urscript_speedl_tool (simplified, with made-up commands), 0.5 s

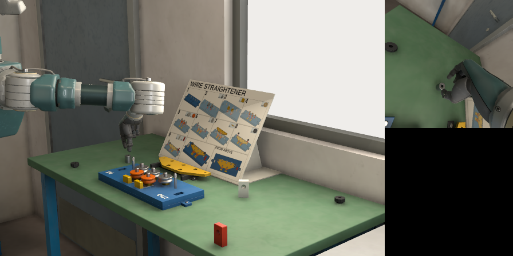R -246 541 1997, 0 100 0, -40 0 92, 20, tips 15 22 124, 16 71 125, 7 44 74, -10 40 66, -22 39 60. Base. Camera 602, 0 23 97, 100 2 0

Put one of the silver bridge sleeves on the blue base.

speedl(in_tool([0.001, -0.001, 0.025, 0.00, 0.00, 0.00]), a=5)
rq_move(202)
set_thumb([0.000, 0.000, 0.000])
set_index([0.000, 0.000, 0.000])
set_middle([0.000, 0.000, 0.000])
set_ring([0.000, 0.000, 0.000])
set_little([0.000, 0.000, 0.000])
set_base([0.000, 0.000, 0.000])
